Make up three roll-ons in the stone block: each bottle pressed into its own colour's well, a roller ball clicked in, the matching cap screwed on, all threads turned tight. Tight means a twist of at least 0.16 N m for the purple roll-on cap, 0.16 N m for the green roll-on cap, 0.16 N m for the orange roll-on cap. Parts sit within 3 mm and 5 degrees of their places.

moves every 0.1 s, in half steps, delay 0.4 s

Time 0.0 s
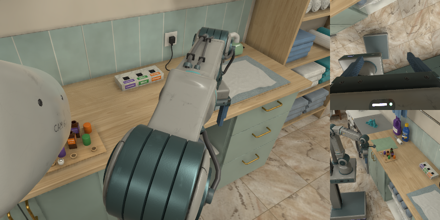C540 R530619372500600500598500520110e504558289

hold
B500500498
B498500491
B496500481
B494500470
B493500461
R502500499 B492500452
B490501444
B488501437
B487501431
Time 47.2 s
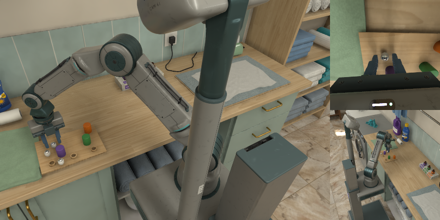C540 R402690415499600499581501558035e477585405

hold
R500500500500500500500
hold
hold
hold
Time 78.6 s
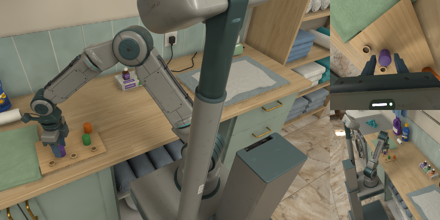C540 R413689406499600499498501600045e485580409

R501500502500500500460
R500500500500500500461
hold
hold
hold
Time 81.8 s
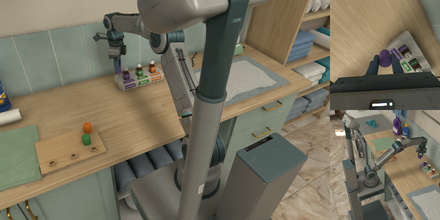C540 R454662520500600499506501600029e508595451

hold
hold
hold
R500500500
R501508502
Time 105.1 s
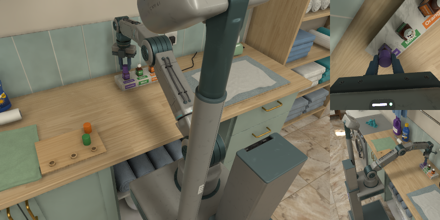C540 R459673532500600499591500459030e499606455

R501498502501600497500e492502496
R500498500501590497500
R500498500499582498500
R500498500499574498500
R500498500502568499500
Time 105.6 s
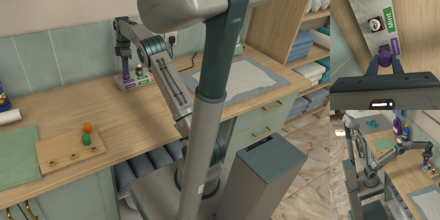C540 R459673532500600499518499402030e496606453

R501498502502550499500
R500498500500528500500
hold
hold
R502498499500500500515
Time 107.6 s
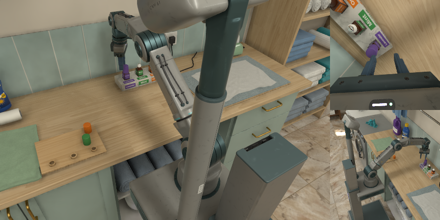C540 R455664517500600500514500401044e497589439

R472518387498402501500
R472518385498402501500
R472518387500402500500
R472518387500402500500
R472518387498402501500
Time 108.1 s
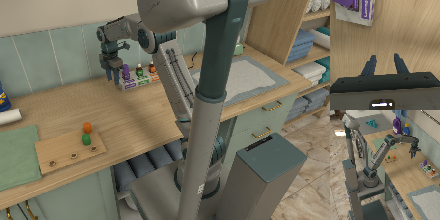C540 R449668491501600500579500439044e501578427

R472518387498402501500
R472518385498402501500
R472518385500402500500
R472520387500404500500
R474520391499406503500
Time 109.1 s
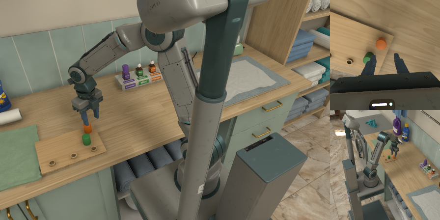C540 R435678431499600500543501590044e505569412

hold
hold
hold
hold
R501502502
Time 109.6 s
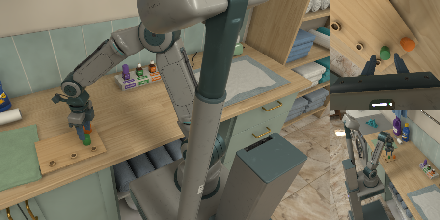C540 R433681422499600500514501599044e503570412

hold
hold
hold
R502516499
R500532500
R500538500
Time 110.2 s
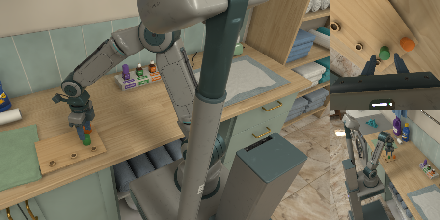C540 R433682422499600499515501599044e503570412

R500532500
R502522499
R500514500
hold
hold
hold
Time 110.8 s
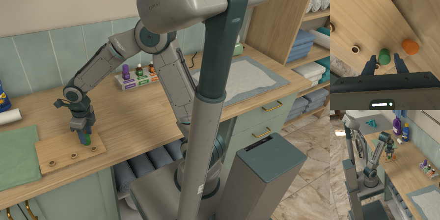C540 R433689422499600499515501599044e499573414

R500500500500500500460
R500500500500500500460
R500500500500500500464
hold
hold
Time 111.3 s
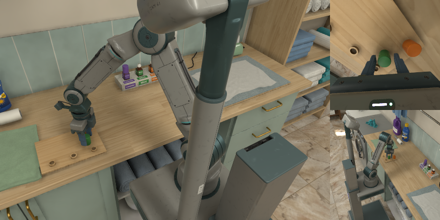C540 R433690422499600499515501599036e499573415

hold
R500480500
R501460502
R508442516
R515440537
R526448572
R535462598
R540474613
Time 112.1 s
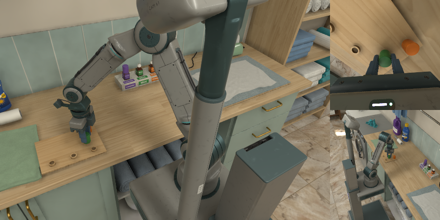C540 R433685422499600499515501599029e502570413

R544480616
R544484616
R544484616
R541484615
R543484614
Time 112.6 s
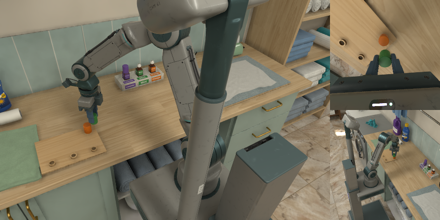C540 R439675440499600499515501599029e510569416

R543484614
R543484614
R541484615
R542484617
R541484615
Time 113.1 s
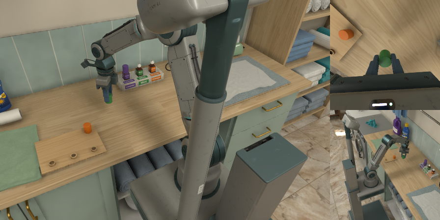C540 R451670472499600499515501599029e515572428

R543484614502500499500
R543486614502498499500
R543486614502490499500
R540486611501460497500
R537486604501428497500
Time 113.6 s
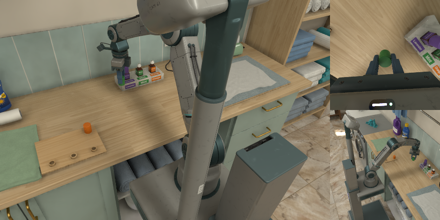C540 R461666501498600499515501599029e517581441

R536490600500406500500
R536494593500404500500
R528502573500420500500
R516510545502442499500
R506508521502468499500
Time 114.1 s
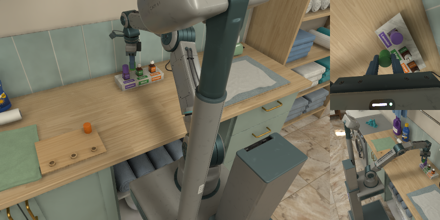C540 R471662528500600499481501598029e518597457

hold
hold
hold
hold
R498516501
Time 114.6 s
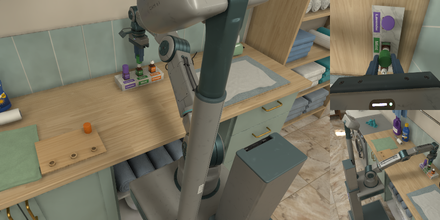C540 R476663542500600499435501576029e516610465

R498530501
R498538501
R500532500
R499524498
R500516500500506500500
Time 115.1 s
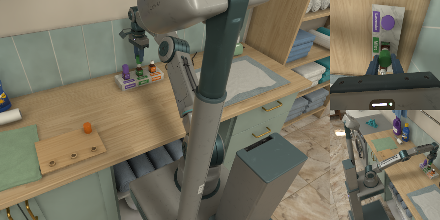C540 R476666542500600499435501576029e516611465

R500508500500542500500
R500506500500582500500
R498506501500606500500
R498506501500612500500
R499506503500614500500
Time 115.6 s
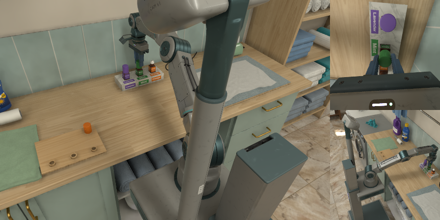C540 R475671542500600499442501582029e517611465

R499506503500614500500
R499506503500614500500e493500498
R499506503500612500500
R499506503500612500500
R499506503500614500500
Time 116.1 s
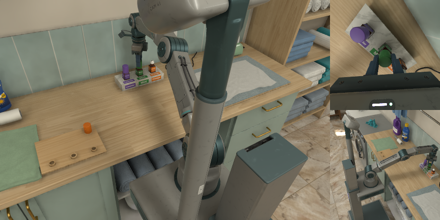C540 R476671542500600499532501595029e514610464

R499506503500614500500
R499506503500614500500
R499506503500612500500
R499506503500612500500
R499506503500614500500
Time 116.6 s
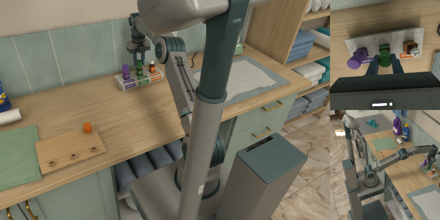C540 R475671542500600499596501527029e512609462

R499506503500614500500
R499506503500614500500
R499506503499612498500
R501506502500612500500
R501506502502614499500
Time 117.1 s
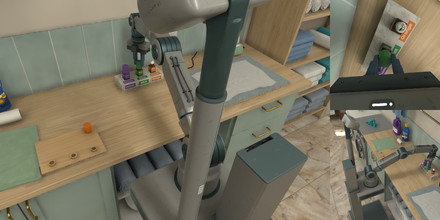C540 R475671542499600499577500436029e508608461

R501506502499614498500
R501506502500614500500
R498506501500612500500
R498506501500606500500
R498506501499570498500
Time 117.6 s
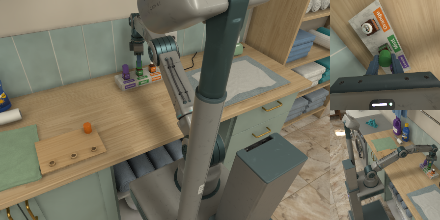C540 R475671542500600499491499400029e505609460

R500504500500530500500
R500504500500506500500
hold
hold
R500504500500500500512
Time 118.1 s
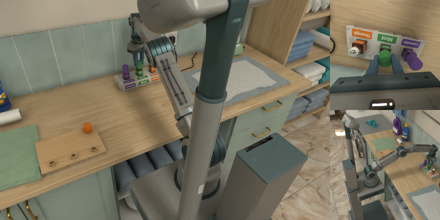C540 R476671542500600500430499429029e503609459

hold
hold
R500500500
R500500500500476500500
R501500502500434500500
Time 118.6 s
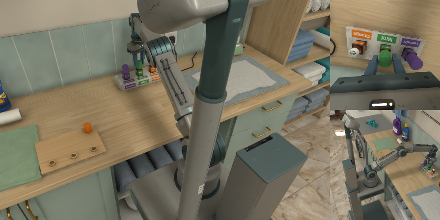C540 R475672542500600500429500429041e503609459

R503500501500400500500
R502498499500388500500
R500498500500386500500
R500500500500384500500
R500500500499384498500
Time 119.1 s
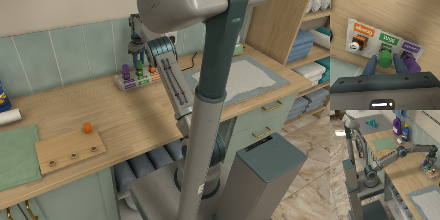C540 R476672542500600500461500408041e504609459

R500500500499384498500e519504510
R500500500498386501500
R502500499498386501500
R502500499500386500500
R500498500500384500500
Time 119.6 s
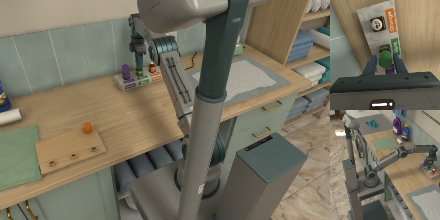C540 R475672542500600500556500417041e507608461

R500500500500384500500
R500500500498386501500
R500500500500386500500
R500500500500386500500
R500500500500384500500
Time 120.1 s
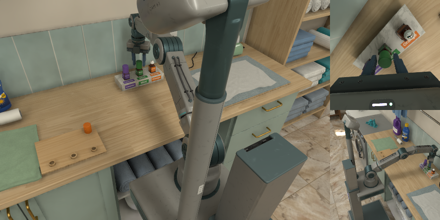C540 R476672542500600500600500502041e511609462

R500498500500384500500
R500500500500384500500
R500500500500386500500
R500500500500386500500
R500498500500386500500
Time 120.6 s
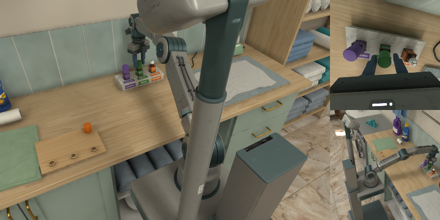C540 R476672542500600499561501579041e513609463

R500498500500384500500
R502500499500384500500
R500502500500384500500
R500500500500386500500
R500500500500386500500
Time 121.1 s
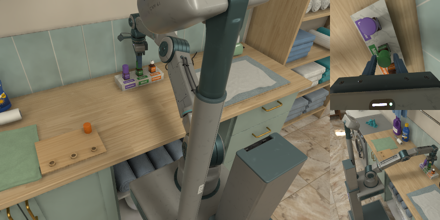C540 R475671542500600500457500591041e517610465

R502500499500386500500
R500500500500408500500
R500498500500450500500
hold
hold
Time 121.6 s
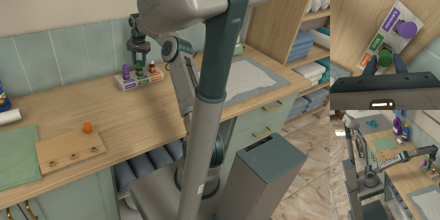C540 R476672542500600500401500514041e519612466

R500500500500502500460
hold
hold
hold
R502500499500524500500
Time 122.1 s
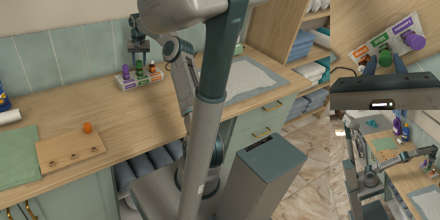C540 R475671542500600500400500492030e520612466

R502500499500570500500
R500500500500606500500e496500499
R500500500500620500500
R500500500500620500500
R500500500500620500500
R500500500500620500500
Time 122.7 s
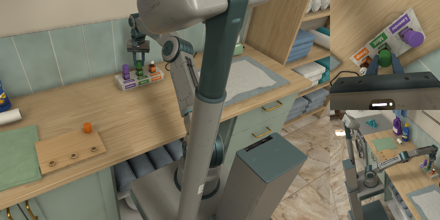C540 R475671542500600500402500521030e519611466

R500500500500620500500
R501500502499620498500
R499500503499622498500
R499500503502622499500
R499500503502620499500
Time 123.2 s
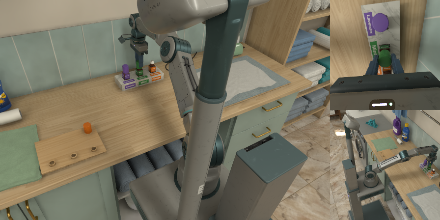C540 R476672542500600499469501595030e516610465

R499500503502620499500
R499500503502620499500
R499500504500620500500
R499500504500620500500
R499500504501622497500
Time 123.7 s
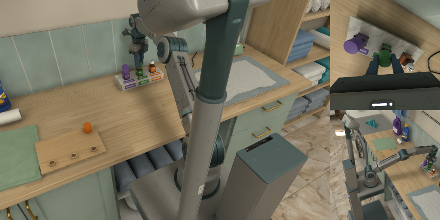C540 R476672542500600499566501575030e513609463

R501500504501622497500
R501500504502620499500
R501500504502620499500
R501498504499620498500
R501498504499622498500
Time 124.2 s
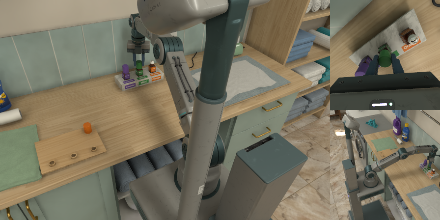C540 R475672542500600499598500480030e510609461

R501498502502622499500
R501498502502620499500
R501498502499620498500
R501498502499620498500
R501498502502620499500
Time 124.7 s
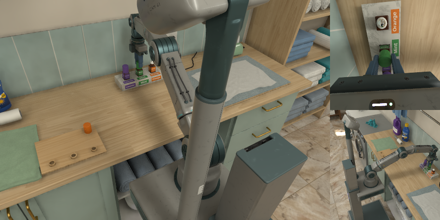C540 R475672542500600499542499409030e507609460

R503498501502620499500e492498496
R501498502500596500500
R500498500500552500500
R500498500
hold
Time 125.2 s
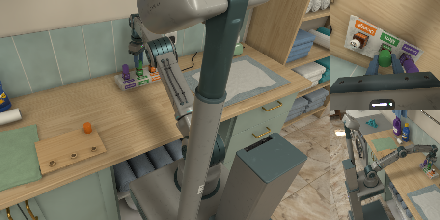C540 R475672542500600499435499424030e503609459

hold
hold
hold
hold
R500496500
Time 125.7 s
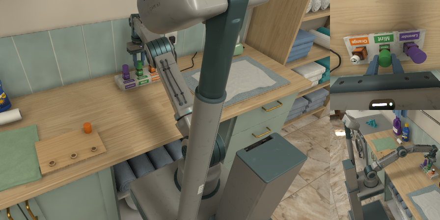C540 R475672542500600499414499450030e503610459

hold
hold
R500496500500500500511
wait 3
R502502499499476498500
R502502499500432500500
R502500499500396500500
R500500500500382500500
R498500501500380500500
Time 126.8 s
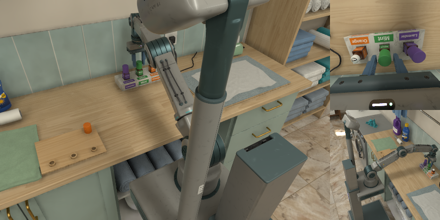C540 R475672542500600499414499450041e503610459

R500500500500380500500
R502500499498378501500
R501500497498378501500
R500502500500380500500
R500500500500380500500
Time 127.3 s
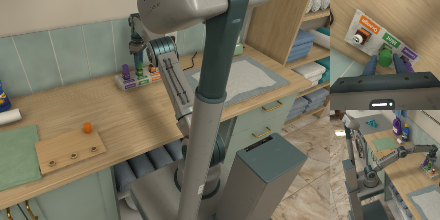C540 R475672542500600500487500401041e506609460

R500498500500380500500
R500500500498380501500
R500500500500380500500
R502500499500380500500
R500500500500380500500
